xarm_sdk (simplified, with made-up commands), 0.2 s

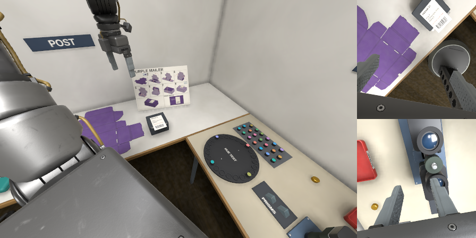R 406 -377 1076, 1 0 -100, -88 48 0, 43. L 371 529 1269, 0 0 -100, 0 -100 0, 110. Base. Head 37 44. Camera 116 50 1464, 58 43 -69, 60 -80 0
right.set_servo_cartesian([405.9, -377.5, 1076.2, -179.7, 0.4, -118.6])
right.set_gripper_position(329)
left.set_servo_cartesian([371.5, 529.0, 1268.9, 179.9, 0.0, 0.0])
left.set_gripper_position(850)
base.move(0.0, 0.0, 0.0)
head.move(37.1, 43.8)

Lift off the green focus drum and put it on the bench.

right.set_servo_cartesian([372.0, -382.7, 1072.0, -180.3, 0.0, -118.7])
left.set_servo_cartesian([371.6, 529.0, 1268.8, 180.0, 0.0, 0.0])
